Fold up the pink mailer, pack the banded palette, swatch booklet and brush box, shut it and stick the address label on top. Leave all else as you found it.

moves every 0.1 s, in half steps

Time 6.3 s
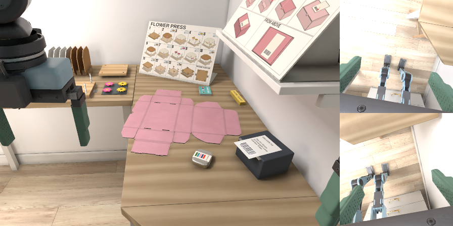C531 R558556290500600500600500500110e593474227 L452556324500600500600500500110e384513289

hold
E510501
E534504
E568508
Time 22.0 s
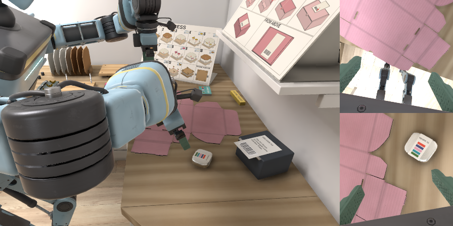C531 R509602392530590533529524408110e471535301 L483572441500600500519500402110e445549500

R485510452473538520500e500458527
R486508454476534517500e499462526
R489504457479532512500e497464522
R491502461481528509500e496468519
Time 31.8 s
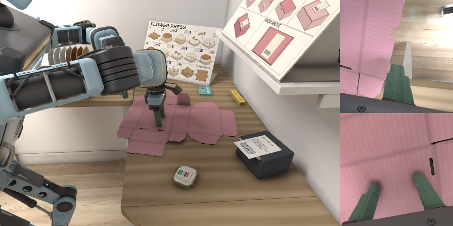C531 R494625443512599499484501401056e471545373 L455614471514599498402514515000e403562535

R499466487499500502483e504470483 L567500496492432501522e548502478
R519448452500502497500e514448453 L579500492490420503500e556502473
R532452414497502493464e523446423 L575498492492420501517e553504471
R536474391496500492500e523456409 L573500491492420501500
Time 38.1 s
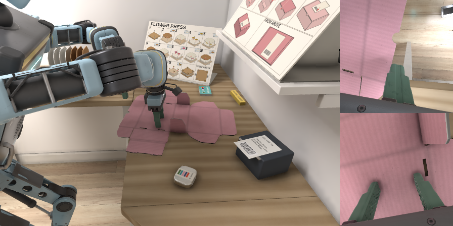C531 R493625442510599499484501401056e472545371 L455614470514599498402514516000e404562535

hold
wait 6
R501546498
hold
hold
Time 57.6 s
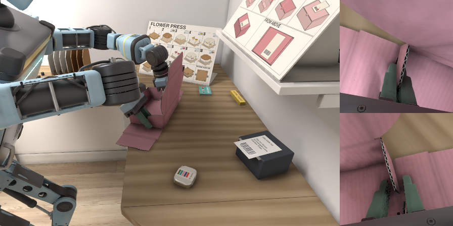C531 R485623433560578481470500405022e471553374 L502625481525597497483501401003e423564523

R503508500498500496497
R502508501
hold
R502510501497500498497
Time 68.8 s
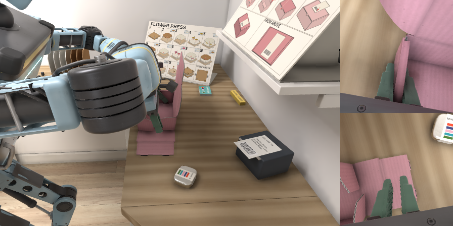C531 R494606400526596500500500400013e479536327 L499623479565576500499500400009e408567532

R495546400499504522500e489524401
R498536437e490516441
R502514480e496508478
hold
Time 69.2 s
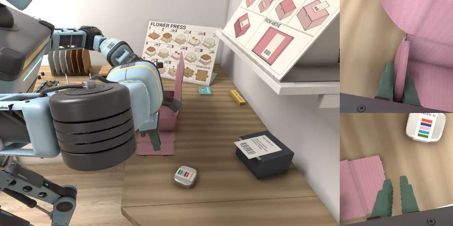C531 R493612388521598499499500400013e477540314 L499623479564576500499500400009e408567532

hold
hold
hold
R507502505
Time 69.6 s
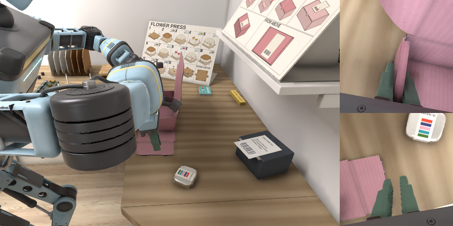C531 R493612388521598499499499400013e477540314 L499623479564576500499500400009e408567532

hold
hold
hold
R489512546503498502496 L504542505499502494490
R472520588505498503493
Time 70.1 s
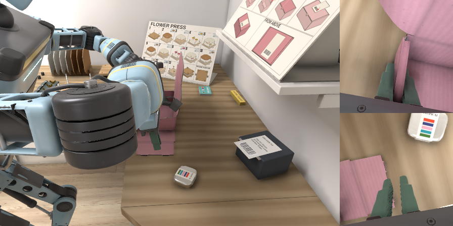C531 R492612392520598500499500400008e478541317 L499623479564577500499500400009e408567532

R463522607507498505500e515514592
R467520604508498503495e510512583
R476520599508498503500e505518582
R485520593507498505500e501520574
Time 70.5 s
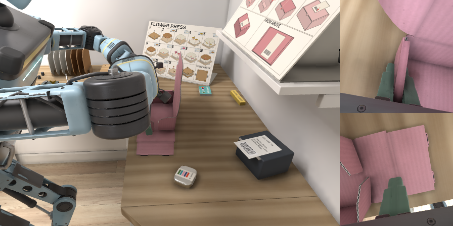C531 R485616413518598505500505400000e480544336 L499623479564577500499500400009e409567532

R498516585507500507500
R510508579509500509500
R503506571511498513500
R490504566511498515500
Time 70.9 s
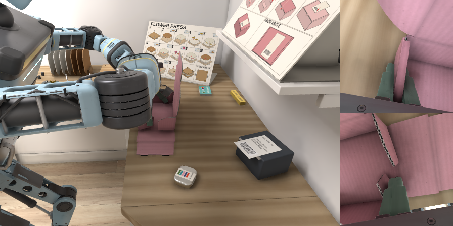C531 R484618430511599511501511401000e479549348 L499623479564577500499500400009e408567532

R473502555511498513500
R467502543507498510500e495506524
R477502525505498506500
R499496509
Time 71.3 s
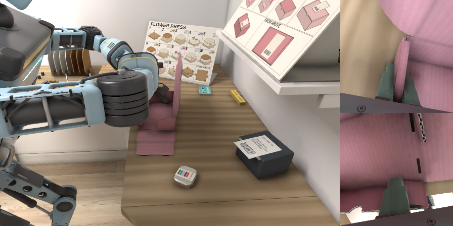C531 R478618439503599517501517401000e478551353 L499623479564577500499500400009e409567532

R520466502
R535436496498500499510
R542440461493502495507
R543462425489502492503e506460443 L504540505500500493500
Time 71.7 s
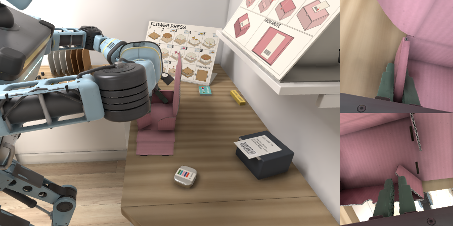C531 R483608436505599516501516401004e479546350 L499623479564577499499500400009e409567532

R539484400488502489500e506466426 L504530505
R536496391485500487507e504476419 L504518505499498492500
R534502387485500487500e499478418 L504516505
R531504387485502487500
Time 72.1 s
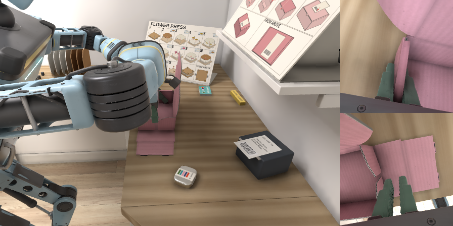C531 R490605416513599507501507400011e480540333 L499623479564577500499500400009e408567532

R523516389488502489500 L505516503500498493500
R517536397490500493500
R510562424
R503578455498500499503e497534466
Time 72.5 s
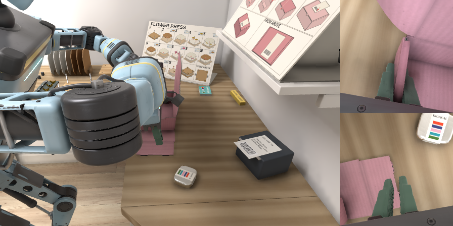C531 R495612391520598500501499400011e478542316 L499623479564577500499500400009e408567532

R500578480e501534488
R501566496e503532502
R502540514e506520516
R501516526502500501500
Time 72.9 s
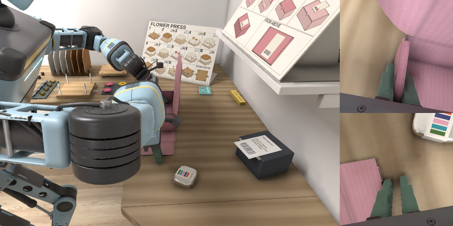C531 R494625389521598499501499400014e478548316 L499623479564577500499500400009e408567532

R503500524520500500500
R502494518540500499500
R500490517551500497500 L503514500
R500488517554502497500
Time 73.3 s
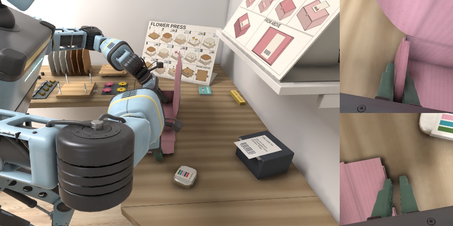C531 R495624391522595520500521402012e475552306 L499623480564577500500501400009e408567532

R499486522555502495500e466528424
R500486524553502494500
R498482530553502494500
R499478539553506491506
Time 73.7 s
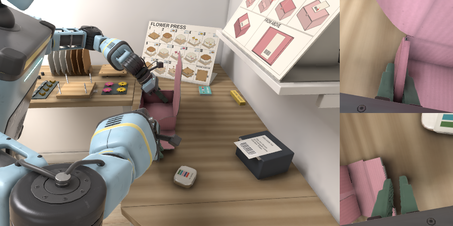C531 R495622394527581552500554416012e468559291 L499623481564577501500501400009e408567532

R498462550542512483500
R499450560526518477521
R502446566514524473500
R511444564506528470520
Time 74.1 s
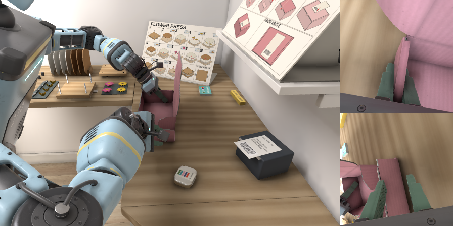C531 R495612404546563563500571429034e467568292 L499623481564577500500501400009e408567532

R517450566501528474500e541520593
R519462570499524477512e541510605
R521482574499516484500e532512596
R519504573499508492500e521516584
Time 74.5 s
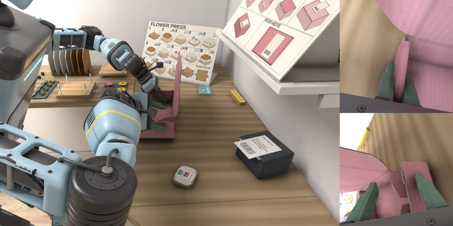C531 R498604418565554553500570429060e475572313 L499623480564577500500501400009e408567532

R519522563e511518567
R516530550e504518550
R508536540494500501500
R501534533484500498494
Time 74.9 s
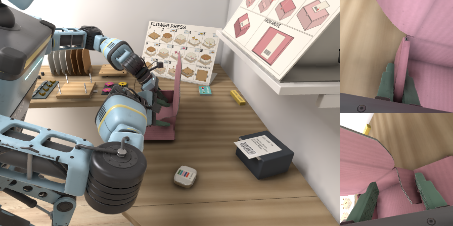C531 R501609430567554551500569427060e477575325 L499623480564577500499501400009e408567532

R498530523464498499500
R501524513446498501490e513456578
R501522506438498505500e510446583
R502522501435498508495e502454583
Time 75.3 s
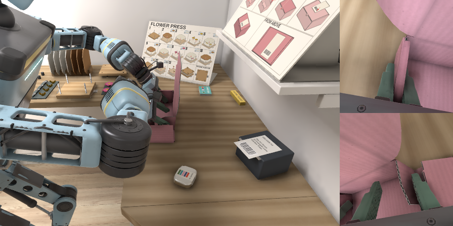C531 R500615433566569530500540408049e479568341 L499623480564577500499501400009e408567532

R502522497437498509500e495462583
R502518494439498510495 L503516500
R501514488440500509500
R499512484443500508481
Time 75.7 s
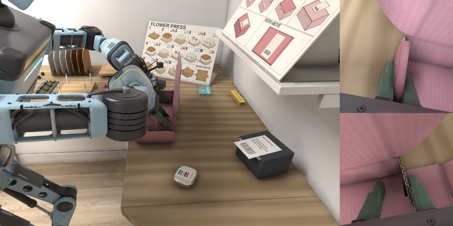C531 R501618432561579500500500400039e477562358 L499623480564577500499501400009e408567532

R500506483459500505500
R498502482478500504474
R497502483492500501500
R496502485
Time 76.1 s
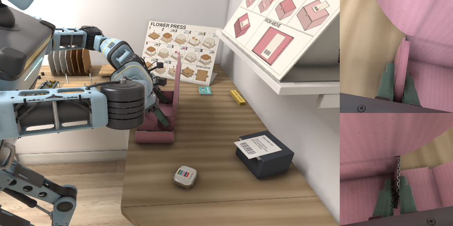C531 R500619429559579481501476403009e475561364 L499623479564577498498500400009e408567532

R499504487510502500500
R503504492521502498500e511502464
R504504498526502499500e511504461
R502502501526500499500
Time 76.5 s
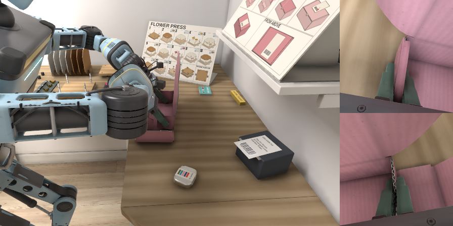C531 R500619428560580495500494400003e477562355 L499623479564577498498499400009e408567532

R499504504513500499500
hold
R499498504
hold
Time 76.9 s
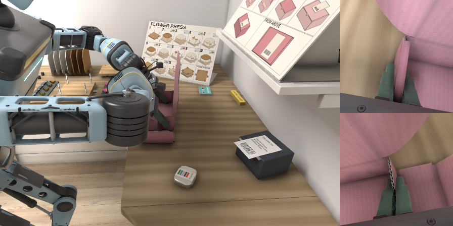C531 R500619428560580499500499400002e478563353 L499623479564577499499500400009e408567532

hold
R498498503502498501511
hold
hold
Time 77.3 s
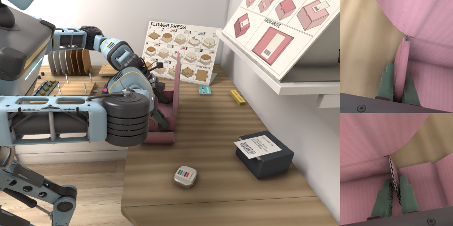C531 R499619428560580500501500400013e478563353 L499623479564577500499500400009e408567532

R502500501500500500500
R502478501
R499434502e504462498
R493416483507500505497e510454468
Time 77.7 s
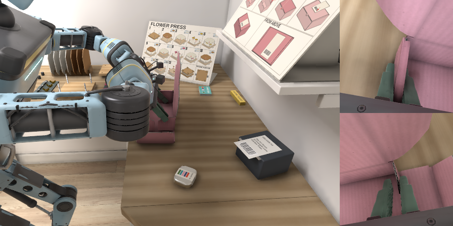C531 R499609428560580501501501400013e478559353 L499623479564577500499500400009e408567532

R490436449517500517500e514474414
R488468420526498526500e511500370
R485488408532496530500e499518347
R484512412537496531496e483536345
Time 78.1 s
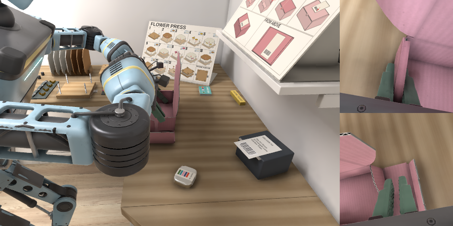C531 R496603412544588519501521402003e480557328 L499623479564577500499500400009e408567532

R488532423539494528500
R492552443539492525495
R494564467535494520500
R499568492527496514500
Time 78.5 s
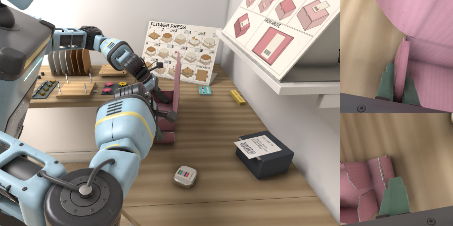C531 R494614401528585544499546411000e472569301 L499623479564577500499500400009e408567532

R501568513517496510500
R502556528511496505500e496532509
R499536539506498502500e507518527
R502514536506500499500e507512525
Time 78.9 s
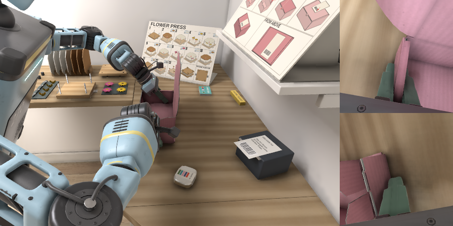C531 R494624407524582551500553415000e470576301 L499623479564577500500500400009e408567532

R507498522508502499500
R507486517516506494500
R512470521526510487500
R513460526528514481500
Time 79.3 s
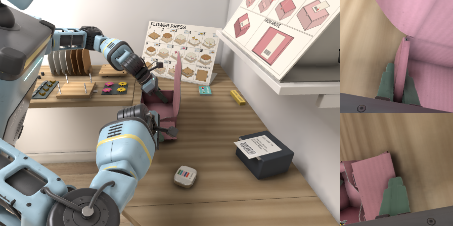C531 R495621410530575559499562422000e468579301 L499623480564577501501500400009e409567532

R514460529521520478500
R511464533512522477510
R513466536506524475509
R515472538503524475511
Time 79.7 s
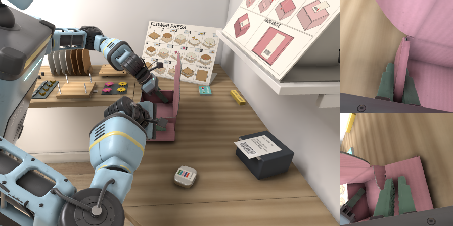C531 R498612418554560559500570429008e468585306 L499623479564577500500500400009e409567532

R515478540502524477500
R511484543501518481510e511516567
R509488546501512488500e513504561
R510496541499506494520
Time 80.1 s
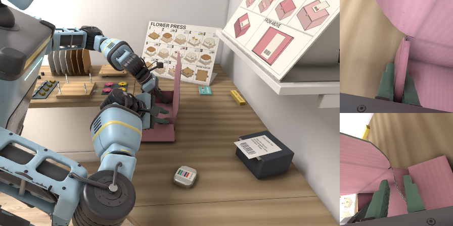C531 R500608427567553553499571429030e471589320 L499623479564577500500500400009e409567532

R506506533
R504514525494500501521
R502520521487500501500
R502522518471500499497
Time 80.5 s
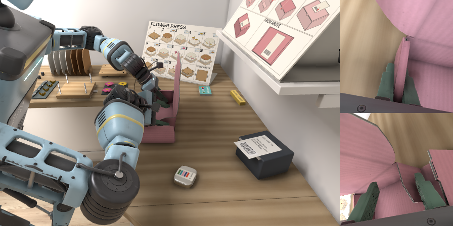C531 R500611432567557548499565424058e472589328 L499623479564577500500500400009e409567532

R501524513453498501500e520464566
R501522508442498503491e520452578
R502522504437498506500e514452581
R500520500437498509485e506458581
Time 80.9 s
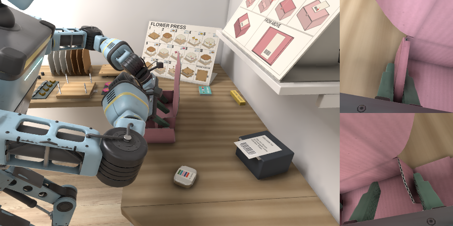C531 R500616433565572525500533406054e475581343 L499623479564577500500500400009e409567532

R501520496439498510500e499462578
R501518491439498510496e493468576
R502512487440500509500e488470575
R499508484451500507481
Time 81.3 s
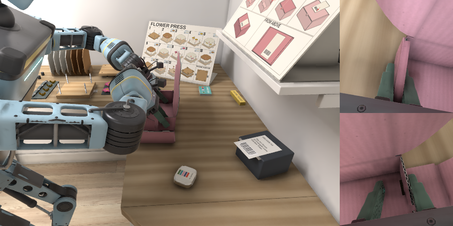C531 R500619431559579486500483401032e474574360 L499623479564577500500500400009e409567532

R499502484470500504500
R497502483486500502475
R496502485
R498502489506502499500
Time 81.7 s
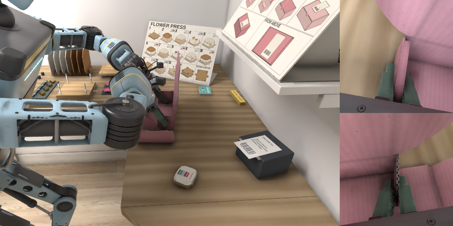C531 R499619429559579482501477403009e473572362 L499623479564577498498499400009e408567532

R500504493518502498500
R502504497526502499500
R503504502527500500500
R502504504520500500500
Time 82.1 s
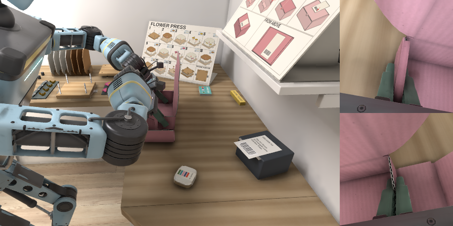C531 R499619428559580499500498400002e475576353 L499623479564577499499500400009e408567532

R499502504
hold
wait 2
R502500501500500500500
hold
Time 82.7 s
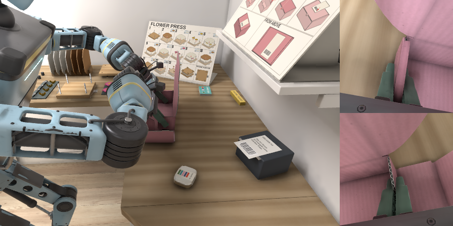C531 R499619428560580499499499400002e475577352 L499623479564577500499500400009e408567532

hold
hold
R502500501500500500512
hold
hold
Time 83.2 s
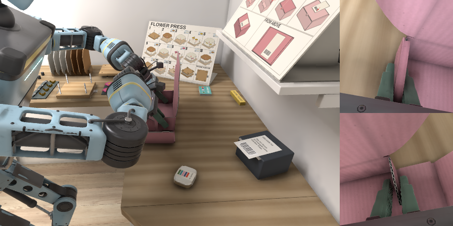C531 R499619428560580499499499400014e475577352 L499623479564577500499500400009e409567532

hold
R502500501
R499464502502498501500
R493420500502498501510
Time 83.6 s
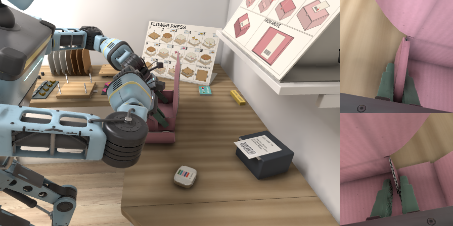C531 R499616428560580499499500400014e475576352 L499623479564577500500500400009e409567532

R487422474509498511500
R483454441517496527514e513494416
R483484417525496537500e506514384
R482498411525496540503e494526373
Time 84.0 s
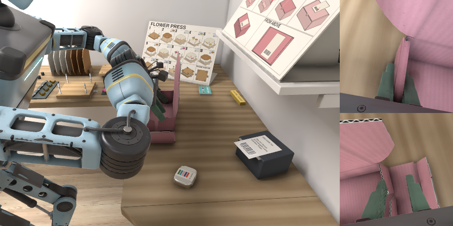C531 R496604418546588511501512401032e478573337 L499623479564577500500500400009e409567532

R484524430521494539500e485536394
R487544456516494536494
R492560484509496526500
R498564506504498512494
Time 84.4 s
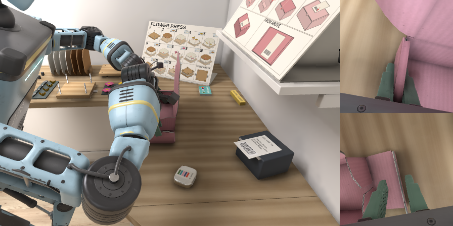C531 R493610407524594523500524403029e474581320 L499623479564577500500500400009e409567532

R500562514499500504500
R501556516499500502494
R502538511
R502516504500500500494
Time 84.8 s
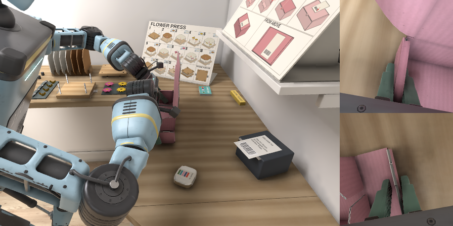C531 R493623410520595523500524403017e472587322 L499623479564577500500500400009e409567532

hold
R500500500500500500497
hold
R502500501500500500497
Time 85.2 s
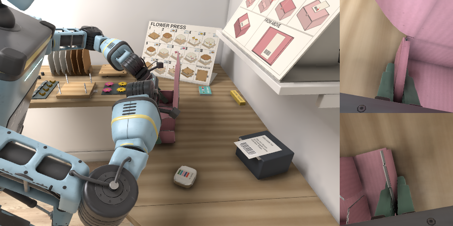C531 R493623410520595523500524403006e472587322 L499623479564577500500500400009e409567532

hold
hold
hold
hold
R500490507496500499500
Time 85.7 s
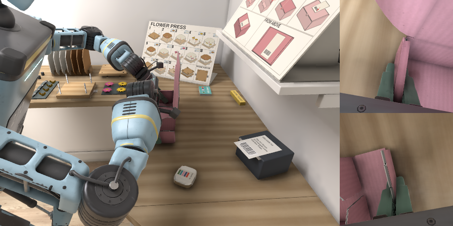C531 R493623409520595523500523403002e472587322 L499623479564577500500500400009e409567532

R500476510490500500500
R502468514486500500500
R500466517484500501500
R499468522483500500500e516464550
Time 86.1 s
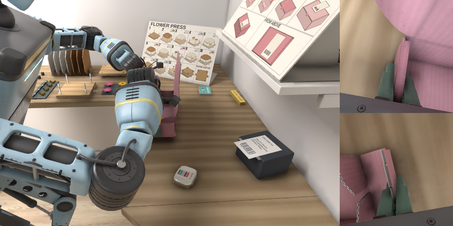C531 R493616411520597511500511401002e475582329 L499623479564577500500500400009e408567532

R500472524483500500500e516454550
R500474527483500500500e516444550
R500476527483500500500e513442551
R500484520488500499500e508460537
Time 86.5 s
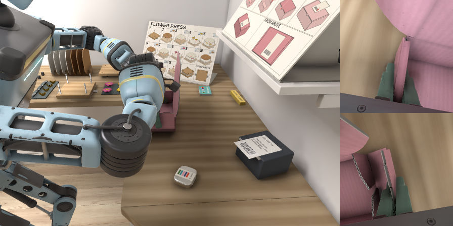C531 R493611416520598497500497400002e478571340 L499623479564577500500500400009e409567532

hold
hold
hold
R500492520492500501500e501476530
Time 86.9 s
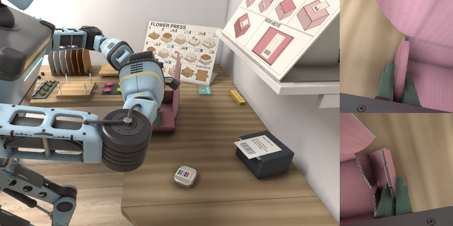C531 R493610416520598495500495400002e479569342 L499623479564577500500500400009e408567532

R501486533483500500500e500452559
R500484542480500500500e496444571
R501490540483500500500e491450567
R501494540484500498500e486456568
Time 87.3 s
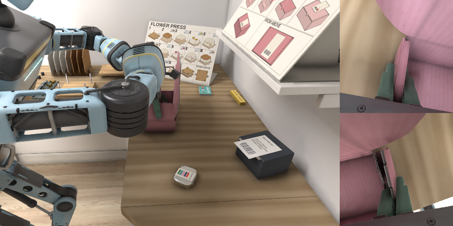C531 R493607422520596482501482402002e478558355 L499623479564577500500500400009e409567532

R501500540488500499515e483464562
R508518533498500499500e489488536
R514536525508500499530
R517540522516500494500
